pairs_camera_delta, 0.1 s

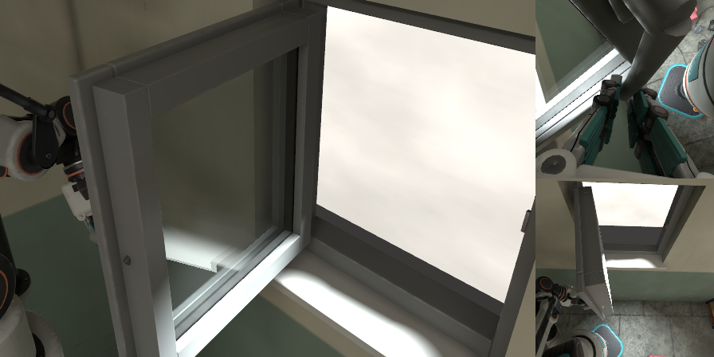R -241 137 962, 38 91 15, -93 37 6, 16. Camera 2016, 0 -86 -51

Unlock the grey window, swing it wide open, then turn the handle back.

position x=-13 y=+21 z=-8 rotation rx=-6.3 ry=-7.4 rz=+3.0 grip=-16
